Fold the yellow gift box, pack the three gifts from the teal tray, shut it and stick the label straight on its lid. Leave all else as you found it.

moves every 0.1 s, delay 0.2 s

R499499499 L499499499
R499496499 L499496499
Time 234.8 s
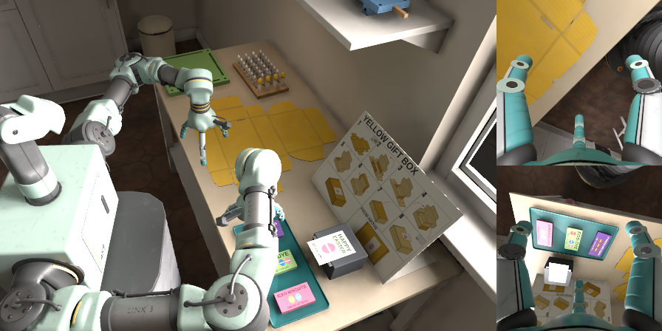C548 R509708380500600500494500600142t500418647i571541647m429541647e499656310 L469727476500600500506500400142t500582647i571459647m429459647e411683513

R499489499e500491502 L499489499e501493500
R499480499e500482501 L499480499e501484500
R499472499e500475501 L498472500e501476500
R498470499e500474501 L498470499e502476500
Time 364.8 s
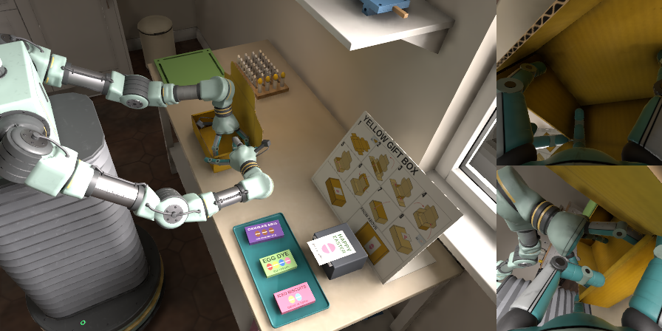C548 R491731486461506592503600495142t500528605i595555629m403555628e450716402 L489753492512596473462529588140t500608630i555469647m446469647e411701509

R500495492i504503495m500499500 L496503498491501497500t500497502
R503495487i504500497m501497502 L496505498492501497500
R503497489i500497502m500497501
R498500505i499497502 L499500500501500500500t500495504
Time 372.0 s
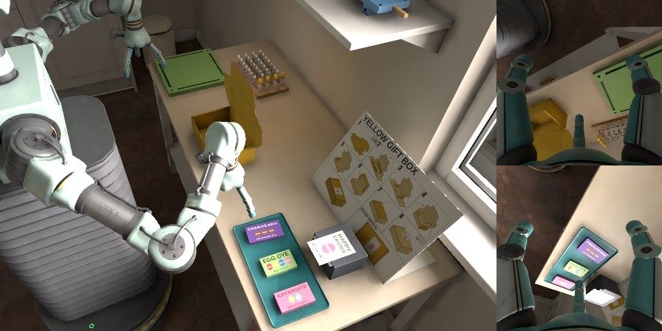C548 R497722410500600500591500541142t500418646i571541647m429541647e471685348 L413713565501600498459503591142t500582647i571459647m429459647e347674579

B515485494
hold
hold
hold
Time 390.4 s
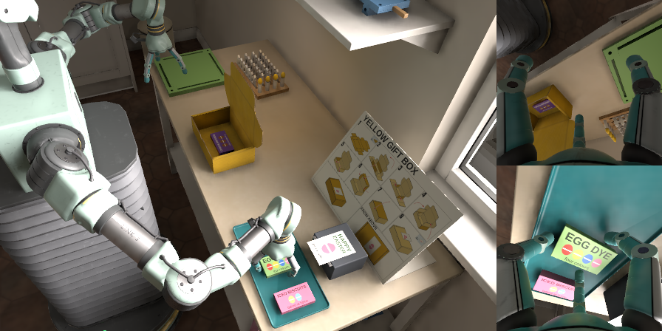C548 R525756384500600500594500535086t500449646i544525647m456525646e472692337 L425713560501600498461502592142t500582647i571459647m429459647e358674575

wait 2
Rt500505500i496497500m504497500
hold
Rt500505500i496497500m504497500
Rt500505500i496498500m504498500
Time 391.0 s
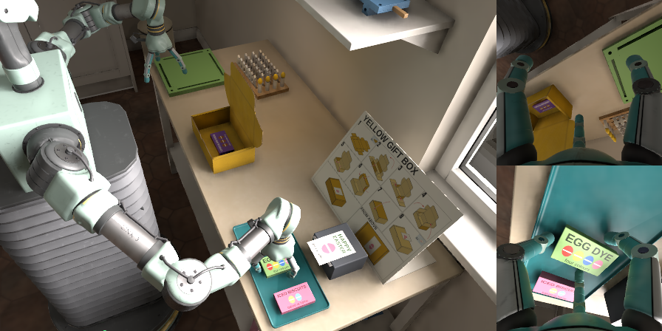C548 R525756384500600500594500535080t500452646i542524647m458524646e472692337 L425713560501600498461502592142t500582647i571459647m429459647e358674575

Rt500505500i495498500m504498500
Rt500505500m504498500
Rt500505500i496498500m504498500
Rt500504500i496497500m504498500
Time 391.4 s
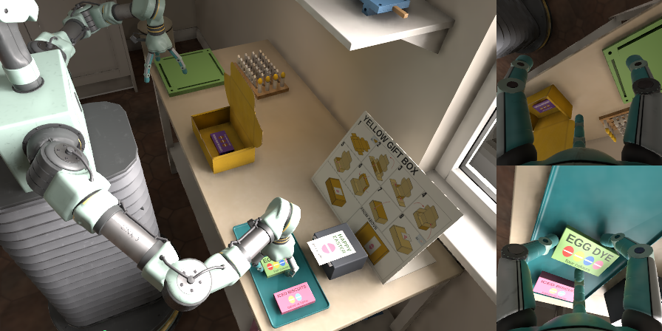C548 R525756384500600500594500535070t500458646i537521647m463521646e472692337 L425713560501600498461502592142t500582647i571459647m429459647e358674575

Rt500504500i496497500m504498500
Rt500502500i497498500
Rt500505499i492496498m508495498
Rt500509498i487494497m513493497
hold
Ri487494497
hold
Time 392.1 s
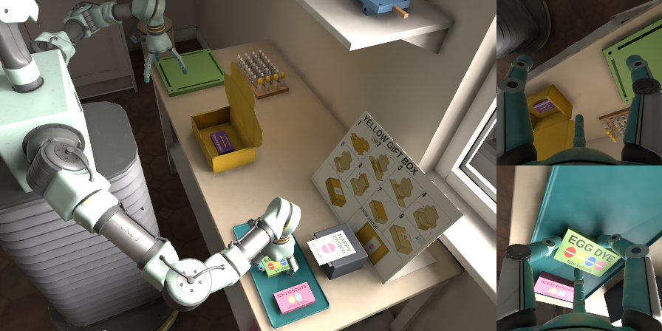C548 R525756384500600500594500535062t500462646i534519646m465519646e472692337 L425713560501600498461502592142t500582647i571459647m429459647e358674575

Rm512494497
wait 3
R499497500
R499491500
R499480500
R498467504500497500500
R494454512500492500500
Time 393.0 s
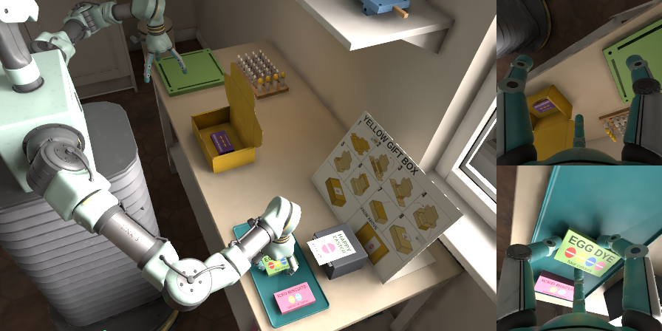C548 R525753384500600500594500535062t500462646i534519646m465519646e473690336 L425713560501600498461502592142t500582647i571459647m429459647e358674575

R489450524500485500500
R484453537500478500500
R480465548500473500500e518493524
R478478555500470500500e520500532
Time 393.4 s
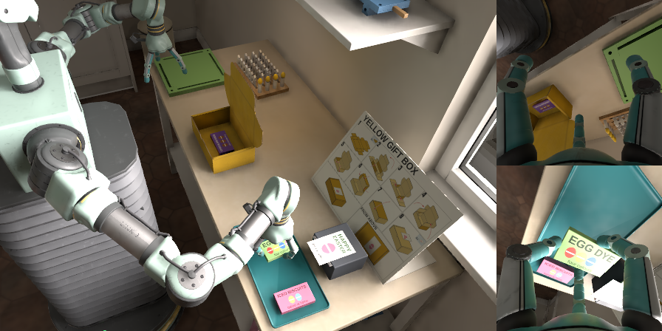C548 R522737391500600500586500550062t500462646i534519646m465519646e476683337 L425713560501600498461502592142t500582647i571459647m429459647e358674575

R476488561500468500500e521505540
R474492567500466500500e522506547
R472493573500464500500e522506555
R471494576500463501500i488495497m513495497e520508563
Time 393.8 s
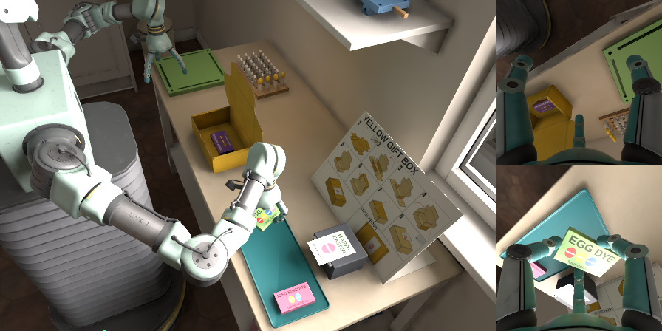C548 R514731410500600500564500577062t500462646i534519646m465519646e481683346 L425713560501600498461502592142t500582647i571459647m429459647e358674575

R471494578500464500500e517507569
R471496578500466500500e513506572
R472497577501469500500e508505573
R473498574501472500500e502506573
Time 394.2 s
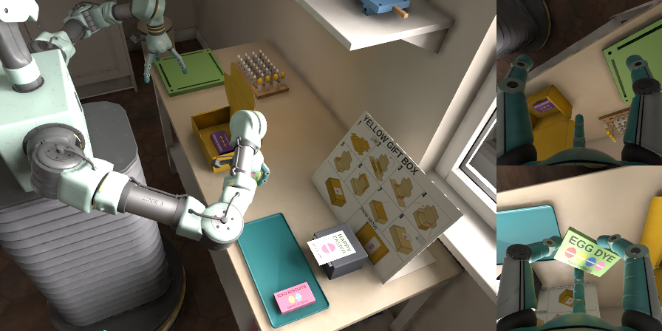C548 R501729442500600500517500599062t500462646i534519646m466519646e489686375 L425713560501600498461502592142t500582647i571459647m429459647e358674575

R475498572501475500500e496507573
R477499571501476500500e490506575
R479500571501478500500e484506575
R482501570501480500500e477508574
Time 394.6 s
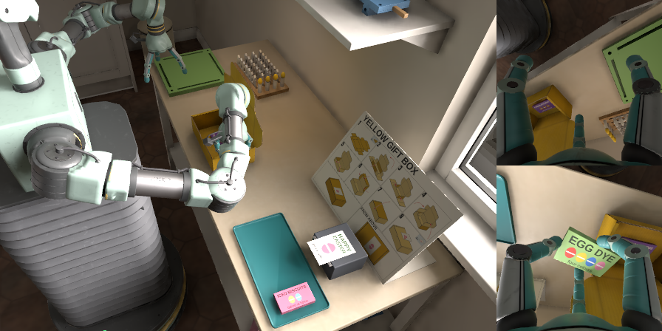C548 R491729470499600500483500598062t500462646i534519646m466519646e488687402 L425713560501600498461502592142t500582647i571459647m429459647e358674575

R485502563501485499500e474507568
R488504554501490499500e473505559
R492506543e474505548
R495511534i487496497
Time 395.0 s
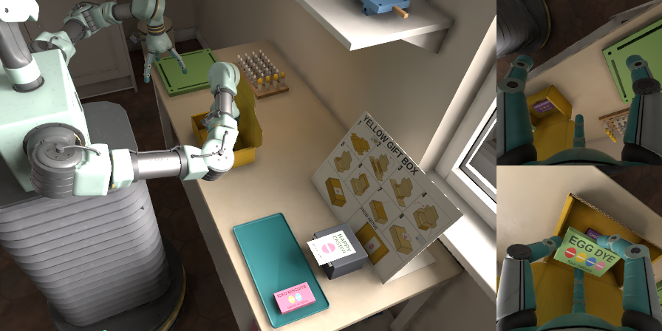C548 R485730494500600500462500593062t500462646i534519646m466519646e478689426 L425713560501600498461503592142t500582647i571459647m429459647e358674575

R497512522
R498507511
hold
R500499498500500500500
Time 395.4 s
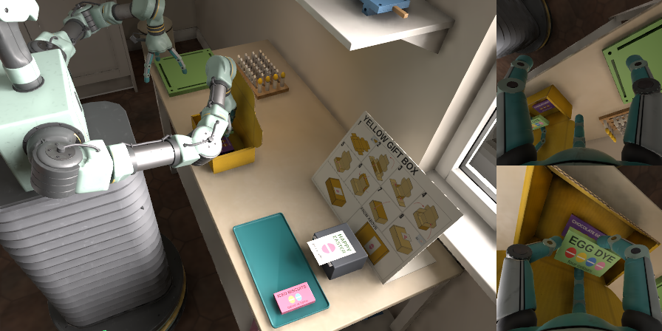C548 R483734505500600500461500592061t500462646i534520646m466519646e471691436 L425713560501600498461503592142t500582647i571459647m429459647e359674575

hold
hold
hold
hold
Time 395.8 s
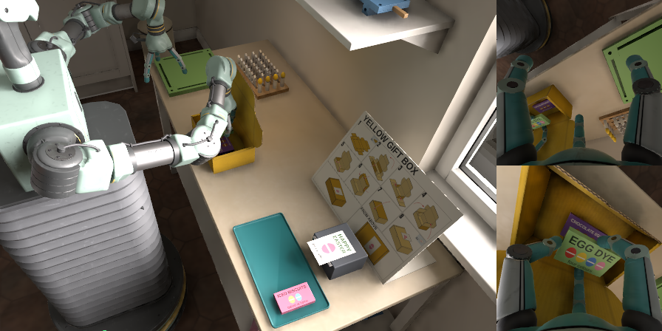C548 R483735505500600500461500592061t500462646i534520646m466519646e471691437 L425713560501600498461503592142t500582647i571459647m429459647e359674575

hold
R499498497
R499498496
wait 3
R499513498m514496497
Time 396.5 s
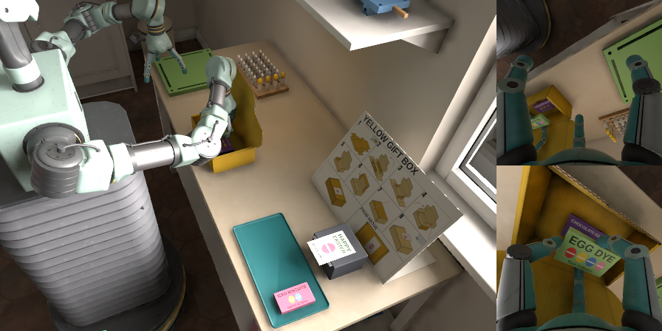C548 R483735504500600500461500592061t500462646i534520646m466519646e471691436 L425713560501600498461503592142t500582647i571459647m429459647e359674575

R499528498
R499535498
R499531499
R499524499
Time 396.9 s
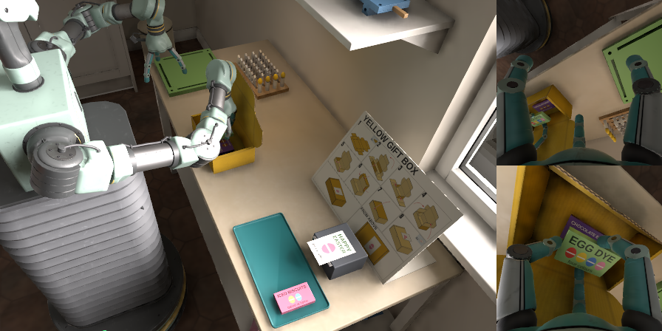C548 R483741504499600500461500592061t500463646i534520646m466520646e469696436 L425713560501600498461503592142t500582647i571459647m429459647e359674575

R499518499
R499512498
R499508498
hold
